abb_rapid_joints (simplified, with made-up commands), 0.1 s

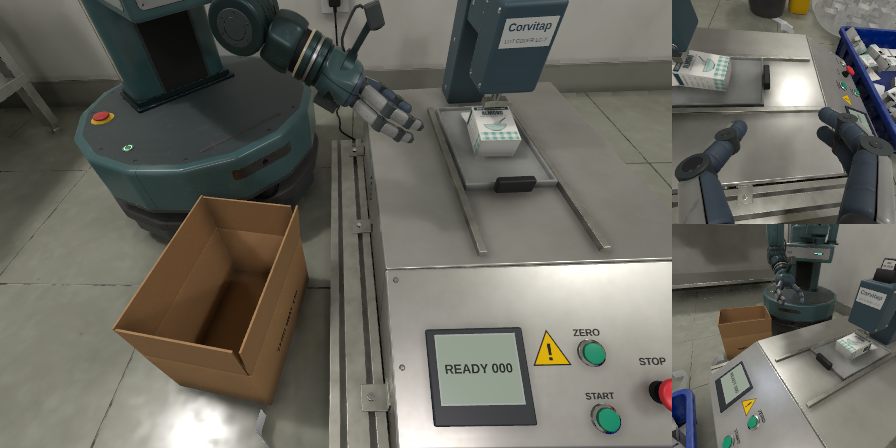R joints -40 71 62 121 112 59 -103, 530 85 370, 66 53 -53, 69 -71 16, 62, tips 0 -40 123, 10 36 123, -10 36 123. Torso joints 220. Camera 778 -247 614, -52 42 -74, 67 74 -5
MoveAbsJ [-40.5,71.2,61.8,120.6,112.2,59.1,-103.4], v10, fine, tool0;
g_MoveTo 61.5;
Set_thumb [0.0,-40.0,122.6];
Set_index [9.7,35.9,123.1];
Set_middle [-9.7,35.9,123.1];
Set_torso [219.6];

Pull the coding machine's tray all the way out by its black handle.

MoveAbsJ [-44.1,62.1,61.0,114.9,120.8,50.1,-92.9], v400, fine, tool0;
g_MoveTo 35.5;
Set_thumb [0.0,-21.0,119.6];
Set_index [9.7,21.9,121.1];
Set_middle [-9.7,21.9,121.1];
